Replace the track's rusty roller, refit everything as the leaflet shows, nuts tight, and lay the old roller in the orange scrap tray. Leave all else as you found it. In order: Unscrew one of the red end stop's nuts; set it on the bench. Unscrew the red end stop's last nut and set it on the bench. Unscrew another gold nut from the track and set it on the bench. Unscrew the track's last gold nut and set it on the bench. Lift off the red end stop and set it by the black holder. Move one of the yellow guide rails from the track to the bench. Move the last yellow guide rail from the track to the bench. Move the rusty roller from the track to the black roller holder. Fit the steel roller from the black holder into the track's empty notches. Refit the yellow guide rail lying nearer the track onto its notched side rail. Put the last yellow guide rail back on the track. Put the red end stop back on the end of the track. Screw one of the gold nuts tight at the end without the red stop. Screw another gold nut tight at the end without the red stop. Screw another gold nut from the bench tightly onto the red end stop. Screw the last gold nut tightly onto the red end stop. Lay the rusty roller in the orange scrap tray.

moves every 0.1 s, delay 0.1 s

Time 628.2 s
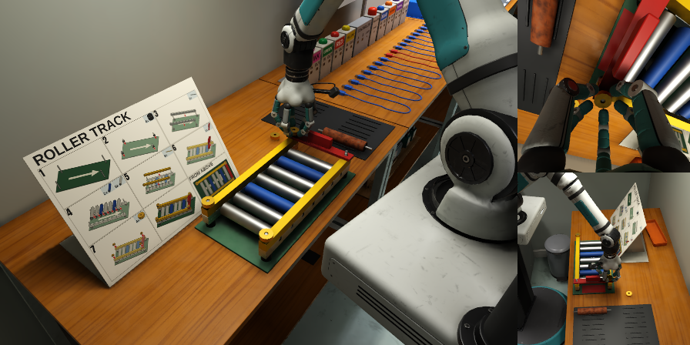C539 R524643477500600500418500443036t500474647i523498645m515521647r485521647l475492646e554510409

R502502500500445500500i502495502
R502502499500446501500t500502500i500498501m498498500r502498500l501501500
R501501499500446501500t500505500i496501500m497496500r503496500l504502500
R501501500500449500500i495501500m497496500r503495500
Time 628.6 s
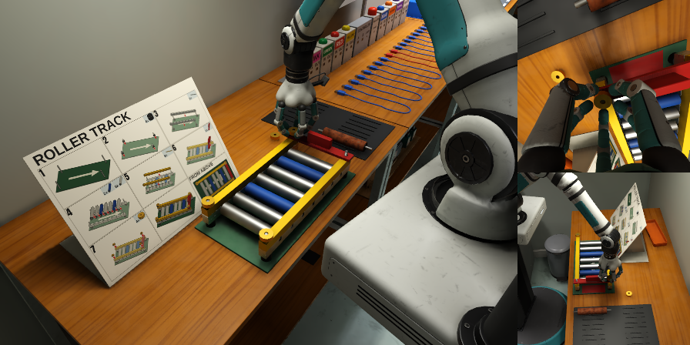C539 R525645477500600500484500401033t500476647i523493647m514519647r486520647l476492646e554511410

R501500500500468500500t500505500i495501500m497496500r503495500l504501500
Rt500505500i495501500m497496500r504495500l504501500
R501499499t500500499i499500500m498495500r501499499l504501500
R501500499500500500500t500502499i497501499m499498499r503497498l502501499
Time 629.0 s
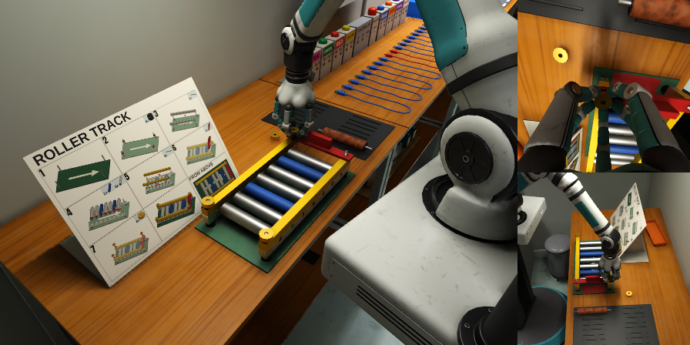C539 R524645477500600500512500401025t500479647i520494648m511516647r487517648l479493647e554511410

R501500499500503500500t500506497i492502496m496494496r506492495l507502496
R501500499501522500500t500511495i486504493m493490493r510488493l512504493
R501499499501542500500t500513494i484505491m491487491r511486491l515505492
R501499500500552500500t500512494m491488492l515504492
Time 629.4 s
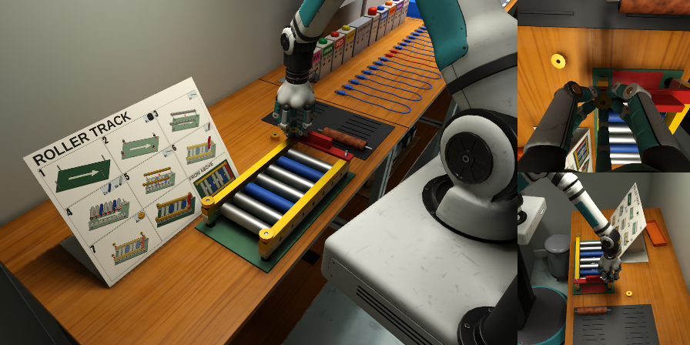C539 R524645477500600500481500402023t500479647i519494647m511514646r488515647l480494646e554511410

R501499500500554500500m491489492l515503492
R501499500500554500500m490489492
R501499499500554500500
R502499499500554500500
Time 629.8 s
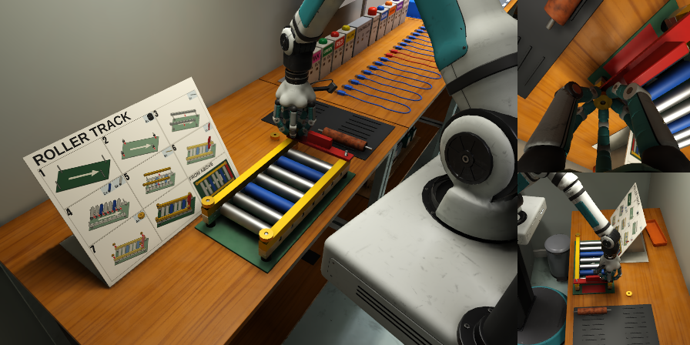C539 R524645477500600500417500445023t500480646i519494646m511515646r488516647l480495646e554511410

R502499499500554500500
R502499499500554500500l515501493
R502499499500555500500
R502499499500555500500
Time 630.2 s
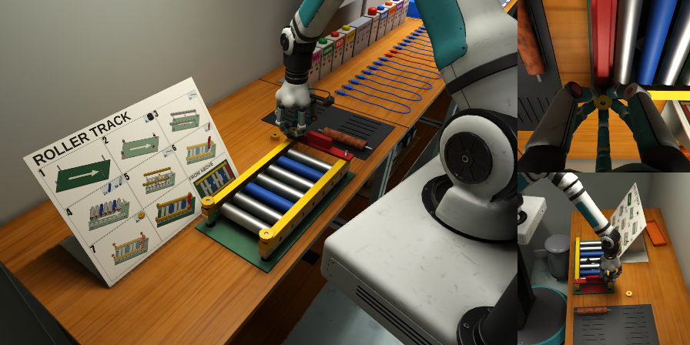C539 R524645477500600500402500522023t500480646i519494646m511515646r488516647l480494646e554511410

R502499499500554500500
R502499499500554500500
R502499499500554500500
R502499498500554500500
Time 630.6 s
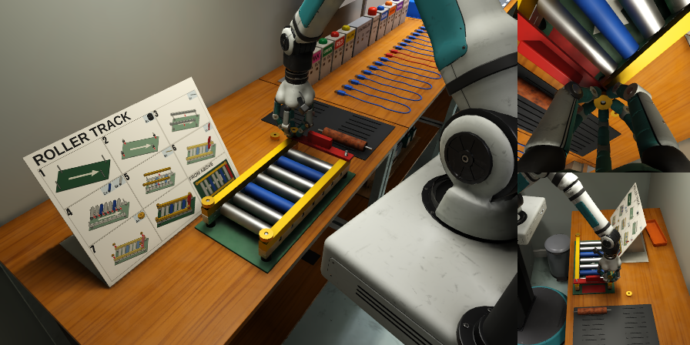C539 R524645477500600500448500585023t500480646i519495646m511515646r488516647l480494646e554511410

R502499498500554500500
R502499498499554500500
R502499498499554500500m489489492r509486492l515500493
R502499498500554500500
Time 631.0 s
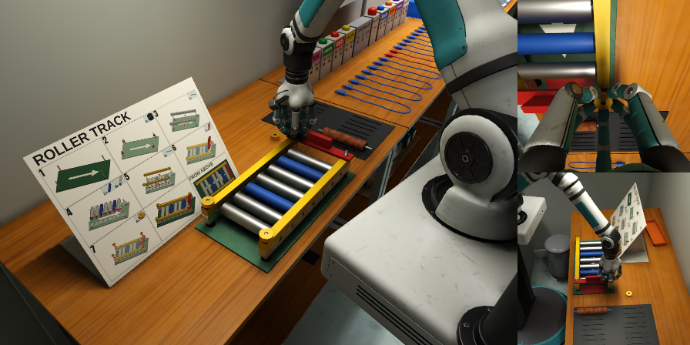C539 R524645477500600500525500597023t500480646i519495647m511515646r489516647l481494646e554511410

R502499498500554500500
R502499498500554500500
R501499498500554500500
R501499498500554500500
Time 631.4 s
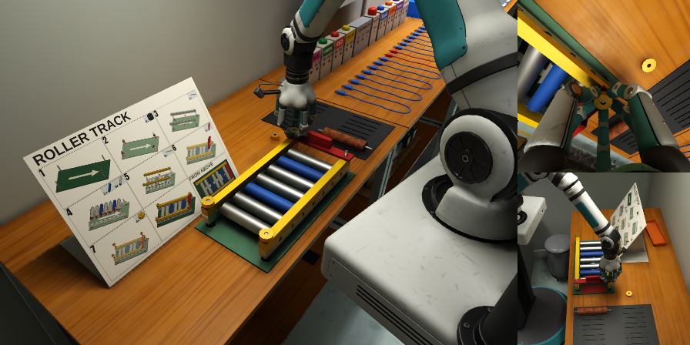C539 R524645477500600500587500550023t500480646i519495647m511515646r488515647l481494646e554511410

R501499498500554500500
R501499498500554500500
R501499498500554500500t500511495i485503492m490490492r509488492l514501493
R501499498500554500500t500505498i493501497m495495497r504494497l507501497
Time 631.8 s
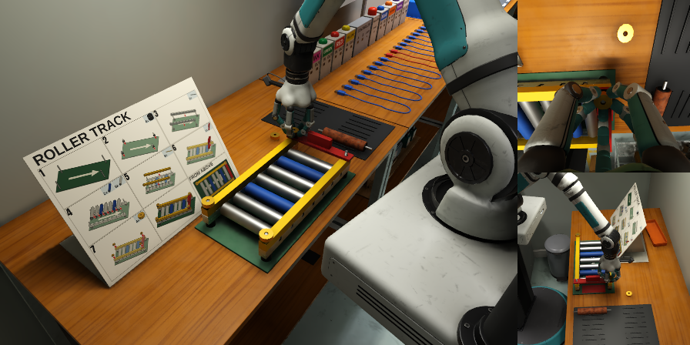C539 R525645477500600500596500473023t500480647i519494647m511515646r488515647l481493646e554511410

R500499498500554500500t500500499i500501500m500500501r500500501l501500500
R500499499500544500500t500500499i501500500m500501500r500501500l499500500
R500499499500524500500t500500499m500501500r499501500
Rt500499500i500500499m500501499l499499499
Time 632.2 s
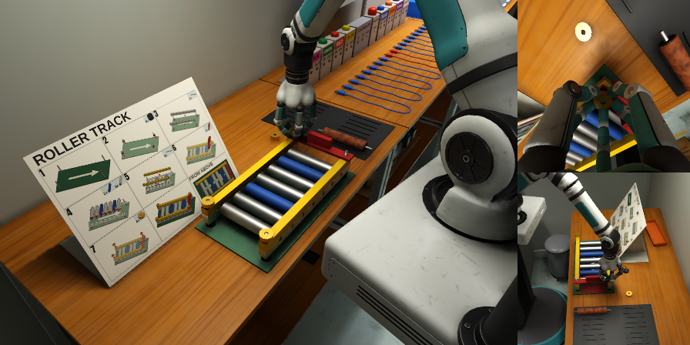C539 R524645477500600500564500423026t500478647i521494647m512516647r488517648l479494647e554511410

Rt500499500i501500499m500501499r499501499
Rt500496500i504499499m502505499r497504499l496498500
Ri505499500m503506500
R501499499500491500500i503499500m503504500r498504500
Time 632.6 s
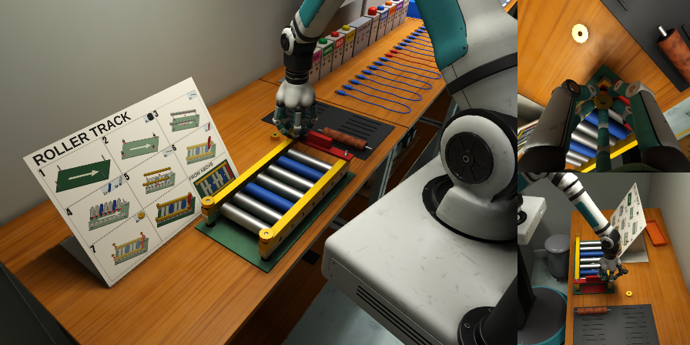C539 R524645477500600500563500422033t500475647i524493646m514519646r485519647l476492646e554511410

R501499499500471500500l499500500
R501499500500454500500
R501498500500447501500
R501498499500446501500
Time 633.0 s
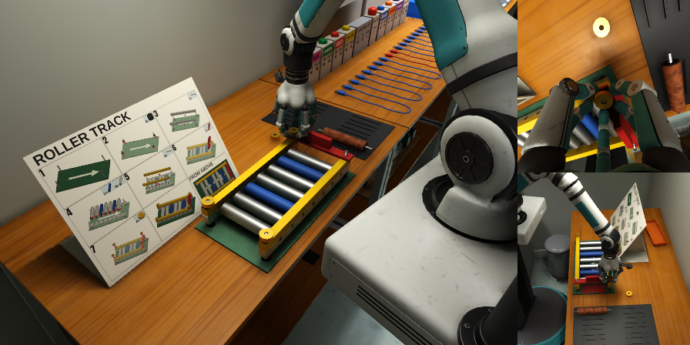C539 R524645477500600500595500470037t500474647i525492646m515521646r485521647l475492646e554511410

R501497499500446500500
R502497501501445500500r503502500
R504498503500445501500r507509501
R503500501499445501500r503507501
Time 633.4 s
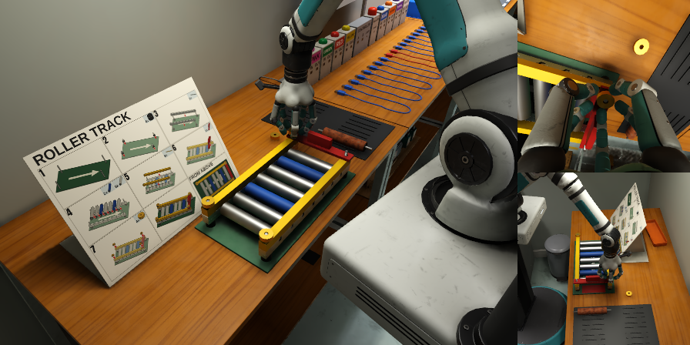C539 R524644477500600500588500547036t500474647i525492646m516522646r483518646l475492646e554511409

R501499500500445500500r502504500
R500499499501446500500r501501500
R500499499500446500500
R502499500500446500500l498503501
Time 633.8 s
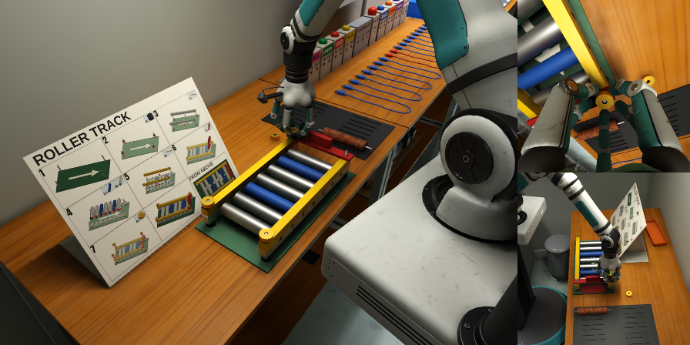C539 R524644477500600500528500596037t500474647i525492646m516522646r485522646l480489645e554511409

R503500500500445500500l495503502
R502499499500445501500l495501502
R501499499500446500500l498501500
R501499500500446500500
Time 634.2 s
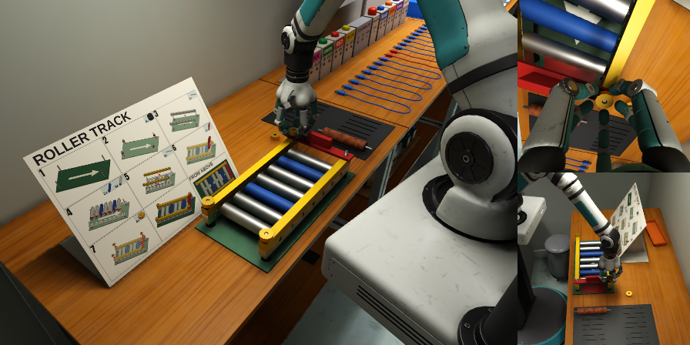C539 R525644477500600500450500587037t500474647i525492646m516522646r485521646l475492647e554511409

R500499500500446500500
R500499500500446500500
R501499499500446500500
R501499499500446500500
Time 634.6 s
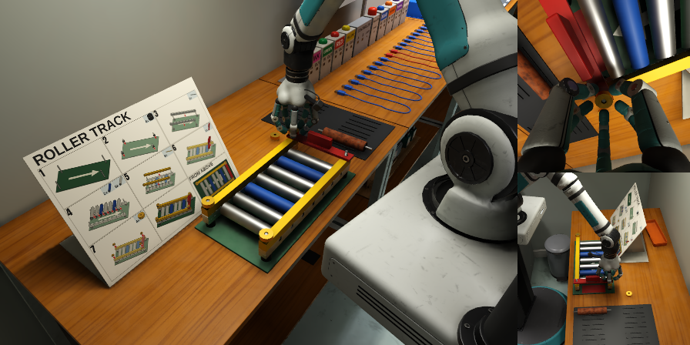C539 R524644477500600500403500525037t500474647i525492646m516522646r485521646l475492646e554511409

R501499499500446500500
R501499499500446500500
R501499499500446500500
R501500500500446500500
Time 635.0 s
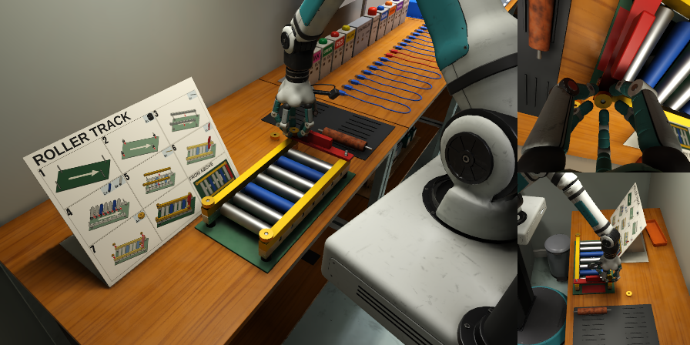C539 R524644476500600500415500448037t500474647i526500646m516522646r485521646l475492646e554511409

R502501501500446500500i500495501
R503502500500446501500t500501500i501495502r500499500l501500500
R502501499500445501500t500505500i497499501m497497500r502496500l504501500
R501501499500446500500
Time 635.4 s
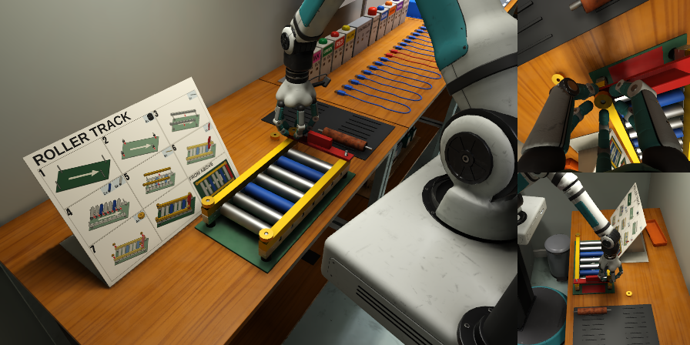C539 R525645477500600500478500402035t500475647i524493647m515521646r485521646l476493646e554511410

R500501499500462500500t500505500i495501500m497496500l505501500
R500500500500483500500t500505500i495502500m498496500r503496500l505501500
Rt500500499i500500499m500495500l505501500
Ri500500499m500496500r500501500l502501500
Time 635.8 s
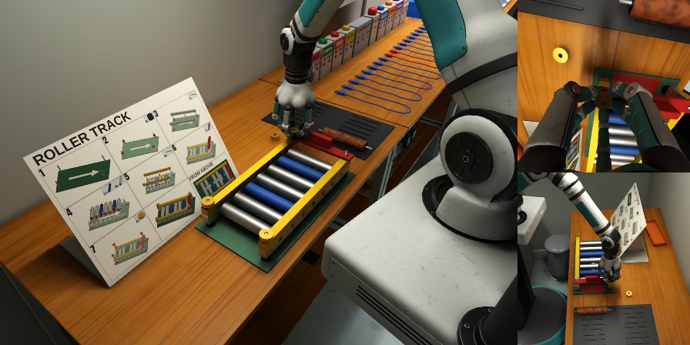C539 R524645477501600500513500401026t500479647i520494647m511517646r487517647l480494647e553511410

R501500499500501501500t500505498i494502497m498496498r503496497l505501497
R501500499501516501500t500511496i486504494m494492494r507490494l512504493
R501499499501538500500t500513494i483505492m492489492r509488492l515505491
R501499499500551500500t500512494m492489492r509488492l515504492
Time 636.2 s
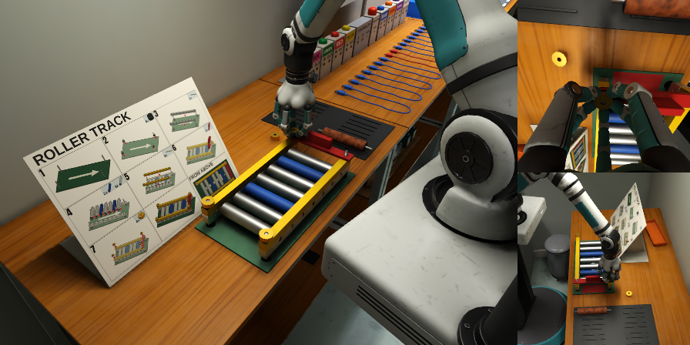C539 R524645477500600500487500401024t500480647i519493646m510516645r488517646l481494646e554511410

R501499499500554500500t500513494i483506491m491488492r510486491l517504491
R501498499500554500500t500515493i481507489m489485490r511483489l520505489
R501498499500554500500t500515492m489485489l521505487
R501499499500554500500l521505488
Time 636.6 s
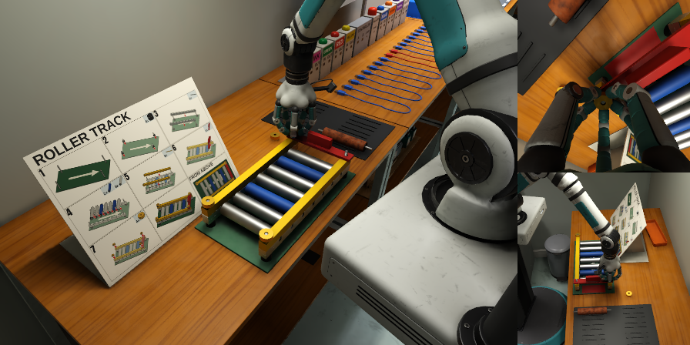C539 R524645477500600500414500449023t500481646i518494646m510516645r488517646l481495646e554511410

R501499499500554500500i482508489r512482488l521504488
R501498499500555501500
R501498499500555501500
R501498499500554500500
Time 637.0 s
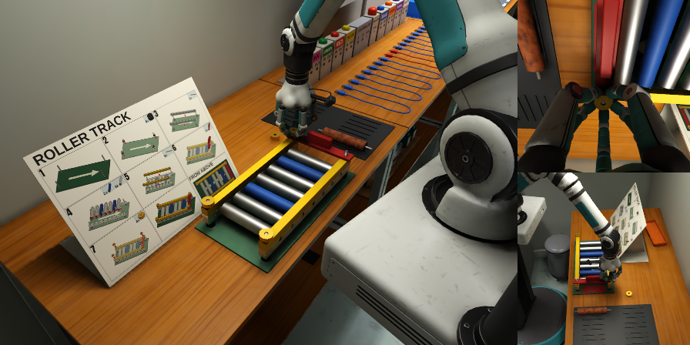C539 R524645477500600500401500517023t500481646i518495646m509516645r488517646l481494646e554511410

R501498499500554500500
R501498499500554500500
R502498499500555500500
R502498499500555500500
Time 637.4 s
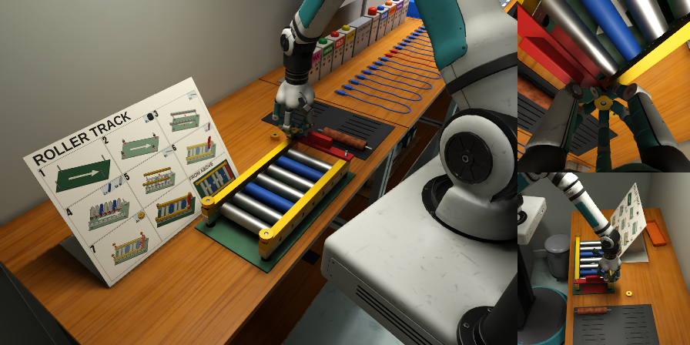C539 R524645477500600500444500583023t500481646i518495646m509517645r488517646l481495646e553511410

R502498499500554500500
R502498499500554500500
R502498499500554500500
R502498499500555500500m488484489r511481488
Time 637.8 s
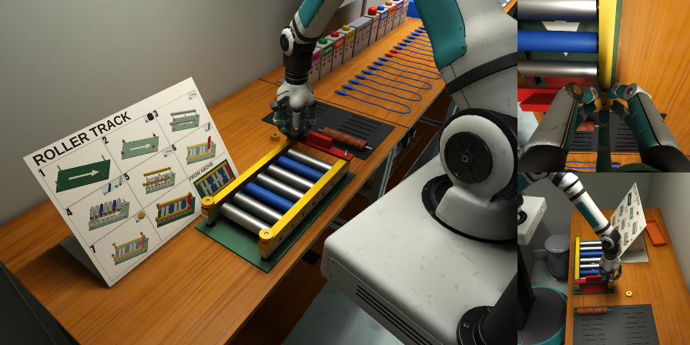C539 R524645477500600500520500598023t500481646i518494646m510516646r489517646l481495646e553511410

R502498499500555500500
R502498498500554500500
R502498498500554500500m486485488r510481488
R501498499500555500500
